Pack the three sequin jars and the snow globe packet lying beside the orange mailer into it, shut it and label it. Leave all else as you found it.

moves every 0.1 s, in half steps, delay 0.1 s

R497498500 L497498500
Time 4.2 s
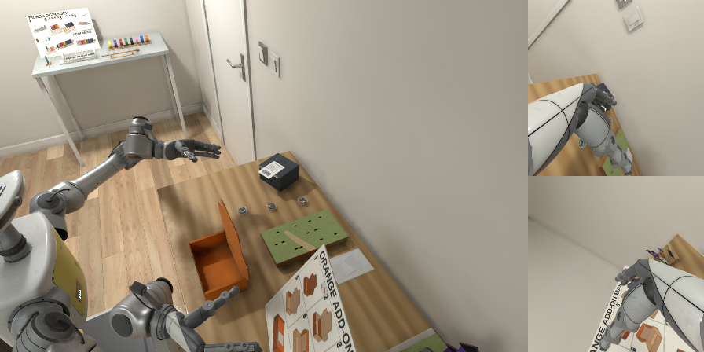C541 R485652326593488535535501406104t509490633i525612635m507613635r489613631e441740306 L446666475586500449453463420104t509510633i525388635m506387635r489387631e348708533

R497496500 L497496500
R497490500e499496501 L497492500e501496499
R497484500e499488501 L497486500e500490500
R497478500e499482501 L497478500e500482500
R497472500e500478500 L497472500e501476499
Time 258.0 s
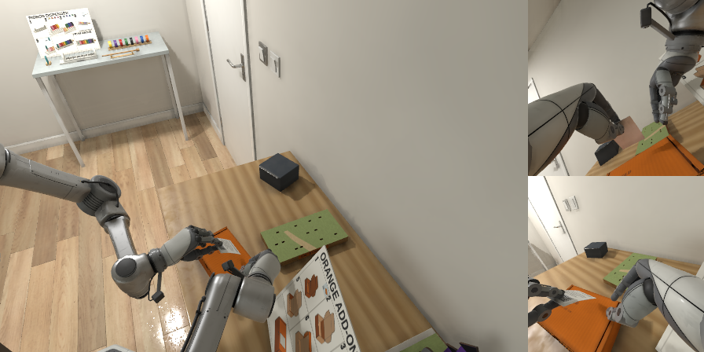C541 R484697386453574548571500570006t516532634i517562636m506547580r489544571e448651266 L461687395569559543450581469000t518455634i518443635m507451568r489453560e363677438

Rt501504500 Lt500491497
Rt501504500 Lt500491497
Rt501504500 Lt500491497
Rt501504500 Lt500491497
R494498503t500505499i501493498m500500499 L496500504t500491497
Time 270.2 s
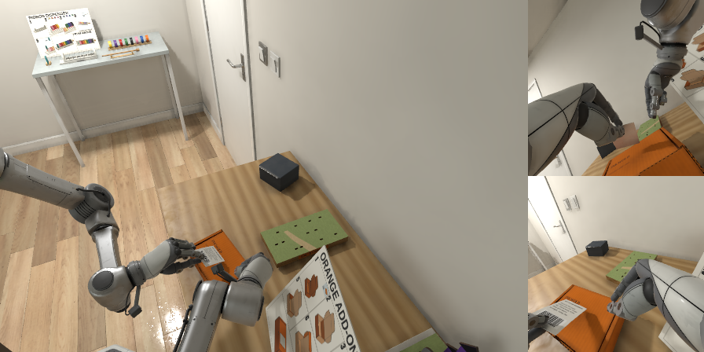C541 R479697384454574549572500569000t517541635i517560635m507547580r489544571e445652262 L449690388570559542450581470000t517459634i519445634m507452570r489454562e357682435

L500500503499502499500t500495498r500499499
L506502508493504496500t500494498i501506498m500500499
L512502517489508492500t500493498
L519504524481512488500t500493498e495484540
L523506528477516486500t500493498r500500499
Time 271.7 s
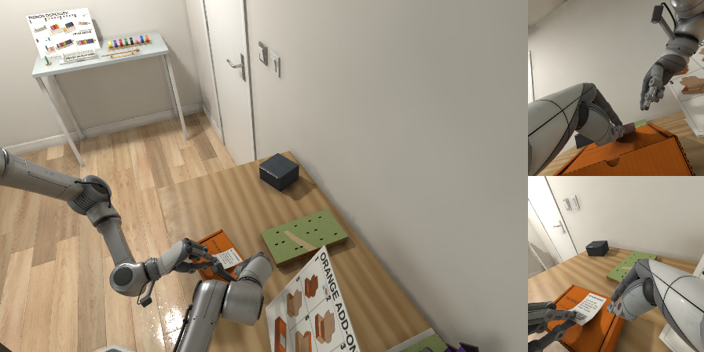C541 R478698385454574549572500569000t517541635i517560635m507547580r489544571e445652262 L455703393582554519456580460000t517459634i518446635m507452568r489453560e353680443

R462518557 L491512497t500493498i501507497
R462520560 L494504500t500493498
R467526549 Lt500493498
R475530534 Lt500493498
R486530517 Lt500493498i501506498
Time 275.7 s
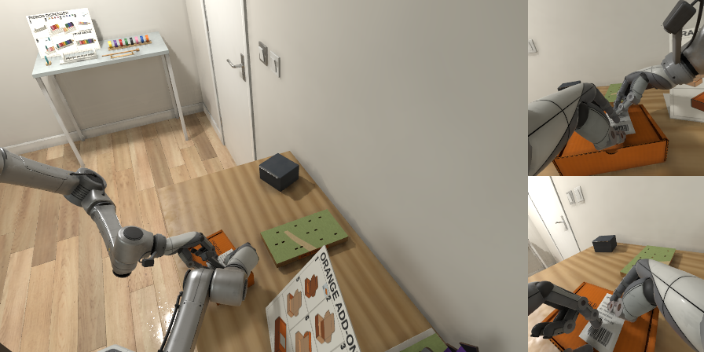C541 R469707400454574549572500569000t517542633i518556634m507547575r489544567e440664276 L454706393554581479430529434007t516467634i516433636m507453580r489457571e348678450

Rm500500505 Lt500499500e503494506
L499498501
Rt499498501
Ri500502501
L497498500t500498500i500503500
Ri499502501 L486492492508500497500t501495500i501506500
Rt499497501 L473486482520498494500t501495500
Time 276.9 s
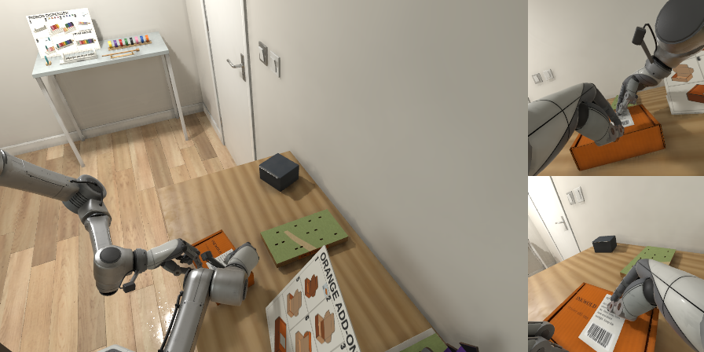C541 R469707400454574549572499569000t517541634i517559636m507547580r489543571e441664276 L445704387562579503436552443000t517457633i518444634m507453579r489456570e348682444

R496492510497500503500 L480524483538494489500t499502501i499496501m500500501r500500501e512512467
R497492514496500504500i500501500 L487532488537494488500r500500502
R500496514496502507500t500501500i500499500 L493536490535496489500
R500500511497502506500 L497536494531496491500
R497504506497502503500t500502499 L504532499525496491500
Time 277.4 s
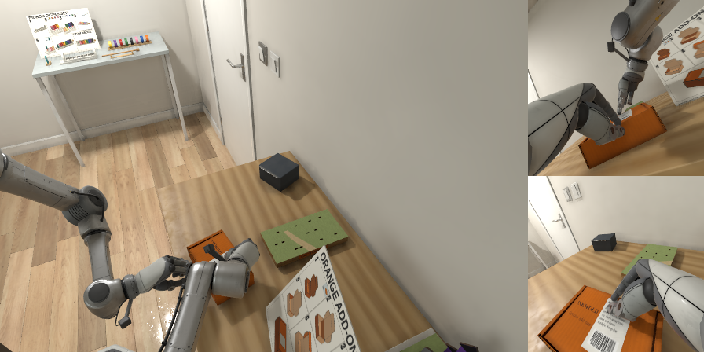C541 R469706403451573547573505568000t517539635i517562636m507547580r489543571e442663280 L441710384569566531445575462000t517459634i517440635m507453580r489457571e351685435

R497506503i500499500 L513524507515498495500
R494508500 L519518512
R479508491 L512508511
R463508481500500497500
R454510475501500496500
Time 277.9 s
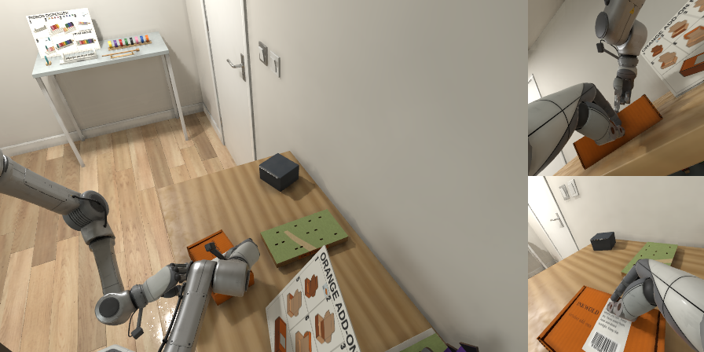C541 R468707403451573547574506567000t517541634i517563636m507547580r489543571e441664280 L444716386571559540449581471000t517460635i518442635m507453580r489457571e353686431

R453514474501500496500i501491498 Li499495501
R453514474501498499500i501483496 Li499493502
R453514474500498500500i502476494 Li498490503
R464504477i503468493 Li498487504
R481496482i504458491 L506502508i497484505
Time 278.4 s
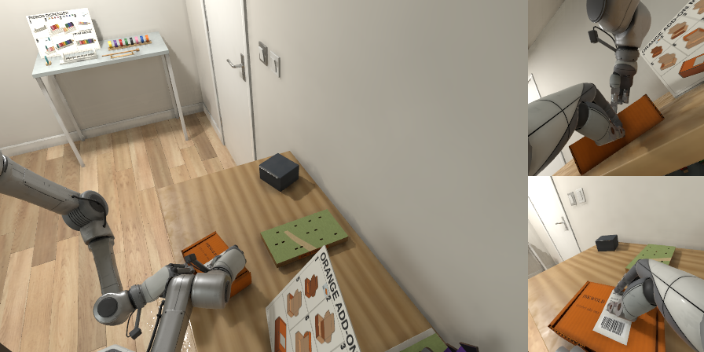C541 R459707398455574551574499567011t517541634i516588639m507547580r489543571e434670271 L443715385571559539449581471000t516461635i519449632m507453580r489457571e353686431

R513498493494498506500i505450488 Li497482506
R542502499493498507500i507446485e544458515 Li496479506
R558504503492500509500i510447483 Li496477506
R558506503490500510500 Li496475506
R537512499i507465484 Li496474506
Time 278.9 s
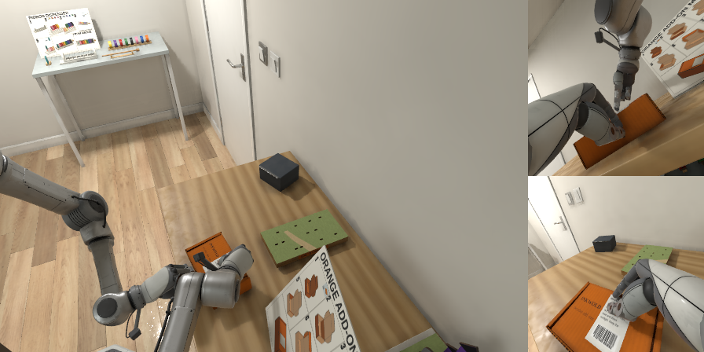C541 R467705398453574549574502567000t517541634i516567637m507547580r489543571e440664273 L443716384571559539448581471000t516462635i519449632m507453580r489457571e353686431

R513516496496500504500 Li495474506
R488508489500500500500i499504502 Li499499500
R470506479501500496500t501507499i497514506 Li501507499
R461506477503500494500t501507499i497515506 Li501511498
R459506477501500496500 Li501509498
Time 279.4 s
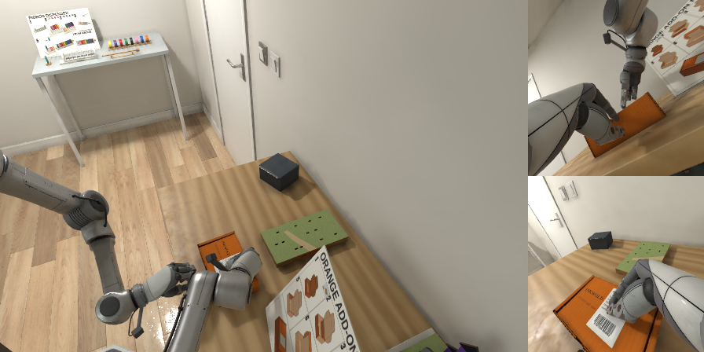C541 R470708396451573548574505567000t516538635i519550632m507547580r489543571e441662272 L444716386570559540449581471002t517460635i516429638m507453580r489457571e353685431

R459506477501500496500t500501500i499504501 Li501507498
R459504477503500494500t500499500
R464494479
R473482485501498499500t499497501
R484468493t500497500
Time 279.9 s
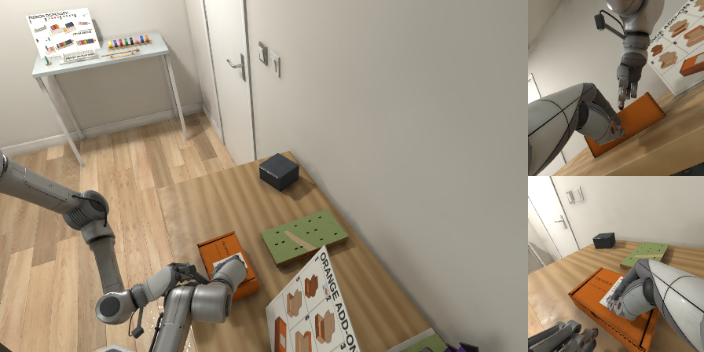C541 R460707390455574549574500567000t517543634i517561635m507547580r489543571e434667264 L444716386570559540449581471000t517460635i517439636m507453580r489457571e353685431

R493464499t500498500
R497474503500500500500t500499500
hold
hold
hold
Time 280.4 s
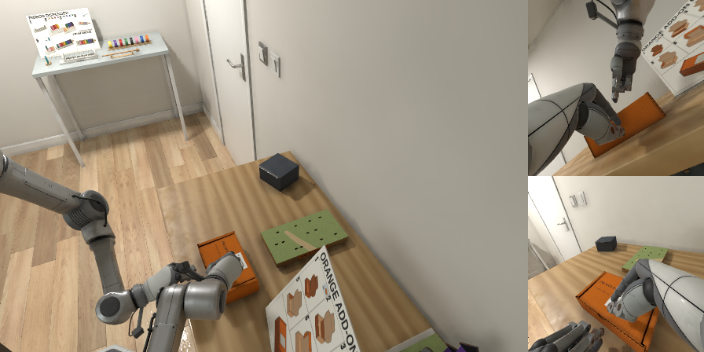C541 R459701389455574549574500568000t517540634i517560635m507547580r489543571e434666262 L444716386570559540449581471000t517460635i517439635m507453580r489457571e353685431

R518500504499506501500 L504498496500508500500
R538502509499510504500 L511498494500516500500e516484524
R550502515497512506500 L514498494500520500500e519478529
R554502516497514506500 L515500495500520500500
R555502514497516503500 L516498498500514500500
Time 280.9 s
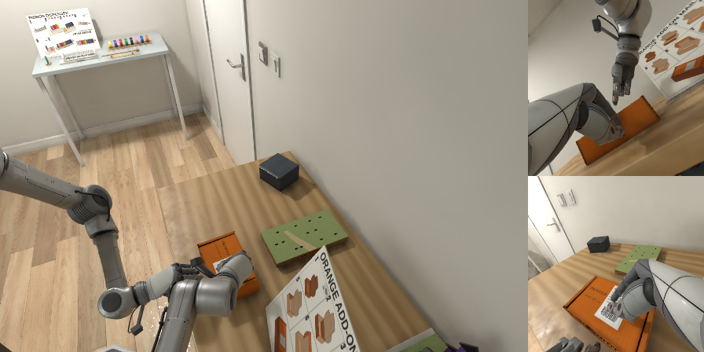C541 R468702391456573552578503562000t517541634i517560635m507547580r489543571e436665266 L447716384574559532446581478000t517460635i517440635m507453580r489457571e355683435

R551502513497514503500 L514498503499508499500
R538510509497510503500 L509498503499504499500
R526520505499506501500
R510524504500504500500
R499522501
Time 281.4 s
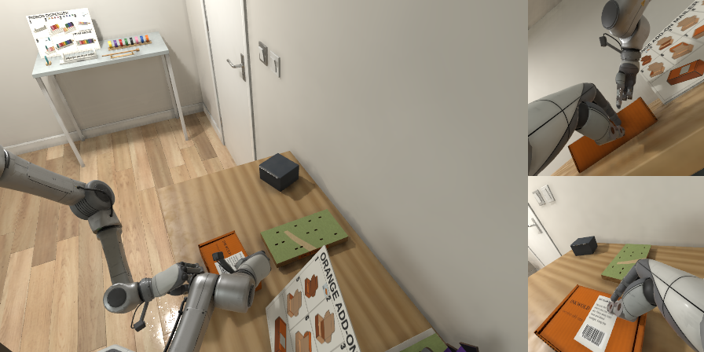C541 R479706394458573554583507555000t517541634i517560635m507547580r489543571e439665272 L450716384576559527445581480000t517460635i517440635m507453580r489457571e357681438

R483514495500502497500
R469508486499500496500e486512483
R462508485501500496500e480514478
R462508485501500496500e476518479
R460508484500500497500i500501501
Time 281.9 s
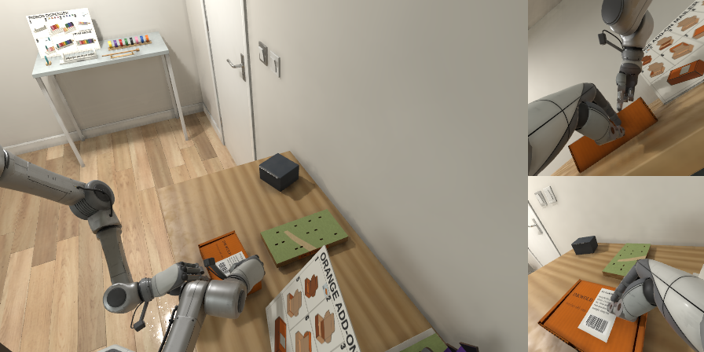C541 R474707392461573556584503554000t517541634i517560635m507547580r489543571e435668270 L450716384576559527445581480000t517460635i517440635m507453580r489457571e357681438

R459508485500500497500
R459508485500500497500
R462506485500498497500
R473492491
R484478496500500500500i499498499
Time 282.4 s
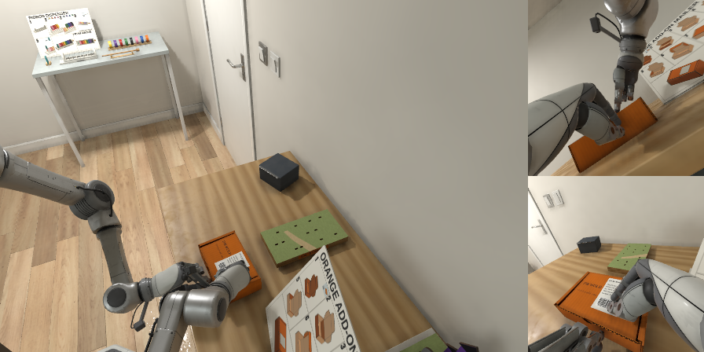C541 R465708388464574557584500554000t517541634i518562636m507547580r489543571e428673264 L450716384576559527445581480000t517460635i517440635m507453580r489457571e357681438

R492466500
R493466499
R494478500
R497492500
hold
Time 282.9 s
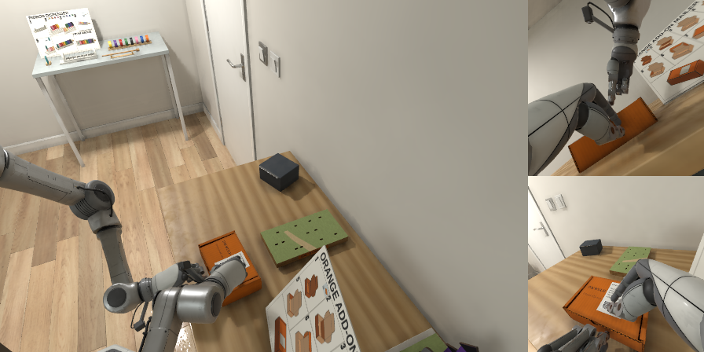C541 R464701387464574557584500554000t517540634i517560636m507547580r489543571e428672262 L450716384576559527445581480000t517460635i517440635m507453580r489457571e357681438

hold
hold
R500510508500496500500
R502522516500492500500
R502526518500490500500
R502524516499492501500
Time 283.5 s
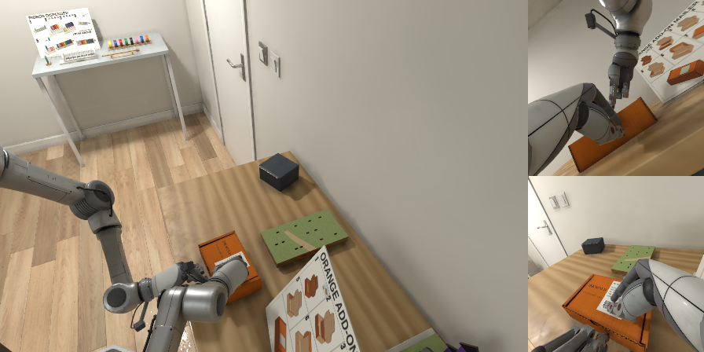C541 R464705389461574555582500557000t517540634i517560636m507547580r489543571e429671264 L450716384576559527445581480000t517460635i517440635m507453580r489457571e357681438

R500520508
R497514503
R497510500
R497510500499500499500i500501500
hold
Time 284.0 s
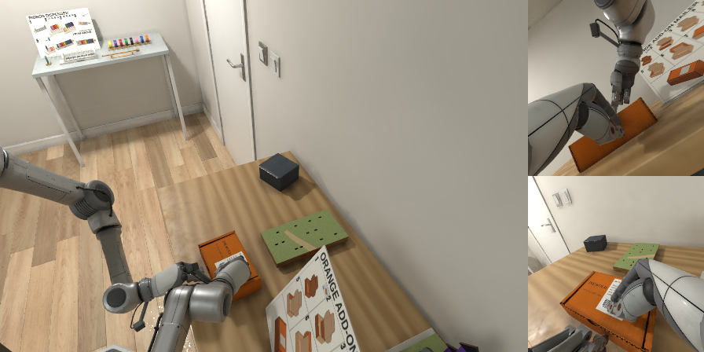C541 R465708391460574554580500560000t517540634i517560635m507547580r489543571e431670266 L450716384576559527445581480000t517460635i517440635m507453580r489457571e357681438

hold
R497498500
R499484499
R500464497
R497448494
R497450494
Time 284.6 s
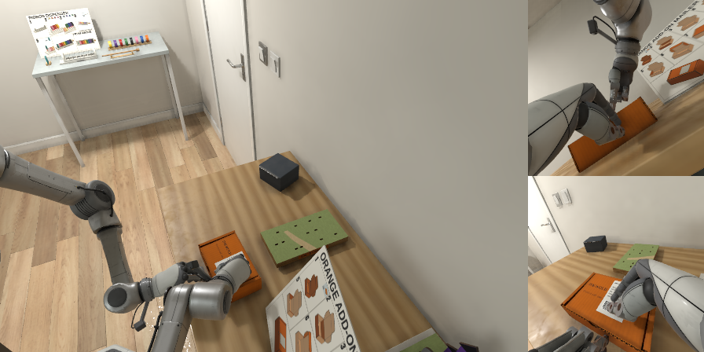C541 R465705391460574554580501559000t517541634i517561635m507547580r489543571e432669266 L450716384576559527445581480000t517460635i517440635m507453580r489457571e357681438

R499462496
R499478499
hold
hold
hold
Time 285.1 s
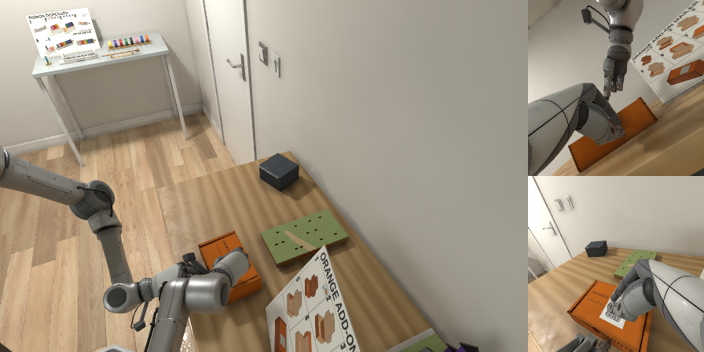C541 R465697390460574554580500560000t517541634i517561635m507547580r489543571e434667264 L450716384576559527445581480000t517460635i517440635m507453580r489457571e357681438

R517508511500500503500
R536518523497500506500
R547524532497500506500
R547526532497500506500
R536528523496500504500
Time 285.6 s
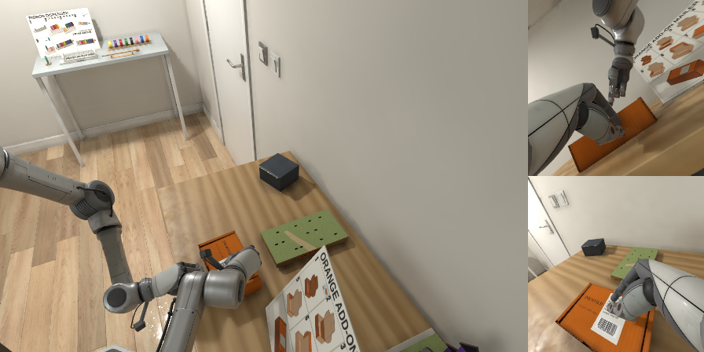C541 R473701395456573553580505560000t517541634i517561635m507547580r489543571e438664270 L450716384576559527445581480000t517460635i517440635m507453580r489457571e357681438

R520528514e513492529
R509526505e505498518
R501520501
R497512500
hold
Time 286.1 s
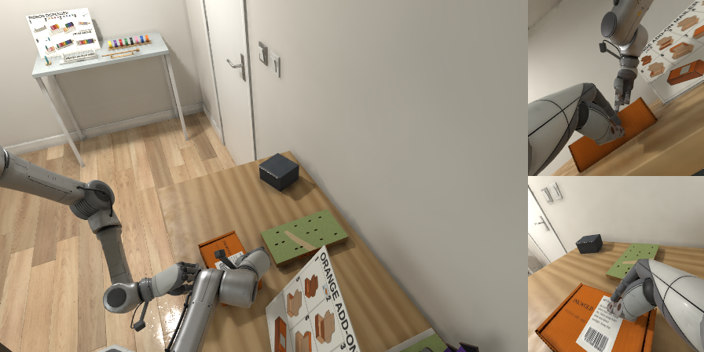C541 R478707398455573552580506560000t517541634i518559635m507547580r489543571e441663276 L450716384576559527445581480000t517460635i517440635m507453580r489457571e357680438

hold
R494492500 L484494493
R491476497i499502501 L466490487
R487456496 L453482491
R483446492i500499500 L449474498e481500520
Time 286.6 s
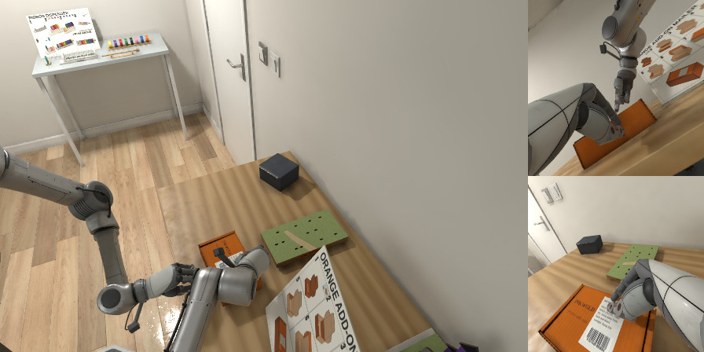C541 R477704397455573552580507560000t517541634i517561636m507547580r489543571e441662276 L446715382576559527445581480000t517460635i517440635m507453580r489457571e355681438

R483450492i500499500 L452474504e485498522
R484462496 L465478505
R491476497 L480486503
L493494502
hold
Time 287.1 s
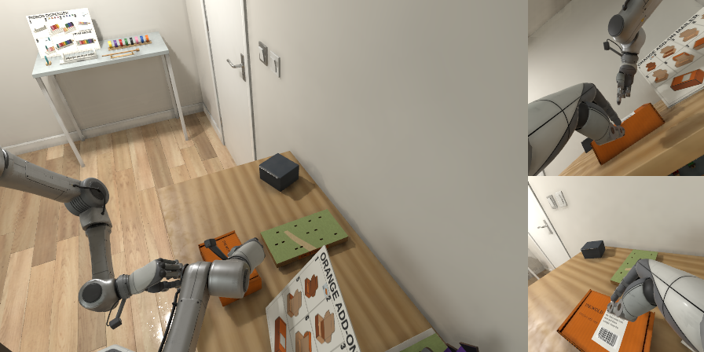C541 R474695396456573552580507559000t517541634i517561636m507547580r489543571e443660272 L437710383576559527445581480000t517460635i517440635m507453580r489457571e351682442

hold
R485486480506504497500t500499500i500501499 L489488523494500500500t500502500i500498500
R474472458510506496500t499495500i499505499 L478474549487500499500t499505500i499494500
R462462439514508491500t499492500i499508500 L470464568483500498500t499508500i499491500e465468571
R456456427517512488500t498490500i499511500 L466460581480500498500t498510499i499489500e459456580
R453454422518512490500t498489500i499511500 L465456588479500496500t498511499i499489500e451450583
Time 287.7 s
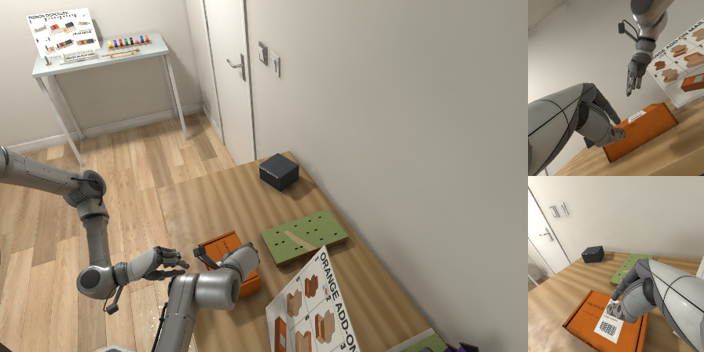C541 R470689388461571558583500556003t516536634i517565635m507547580r489543571e437663262 L433705392576561522445579474004t516464635i517435635m507453580r489457571e345678452

R453454425520510491500t498489500i499512500 L465456588479500496500t498511500i499489500e445446580
R455456426518510490500t498489500i500512500 L466458587479500496500t498511500i500489500e444440576
R459458430517510491500t498489500i500511500 L466458587479500496500t498511500i500489500e442434572
R466468445514508494500t498489500i500511500 L466458584479498496500t498511500i500489500e440430565
R477478464510506496500t498489499i500511500 L469460578480498498500t498511500i500489500e443430556
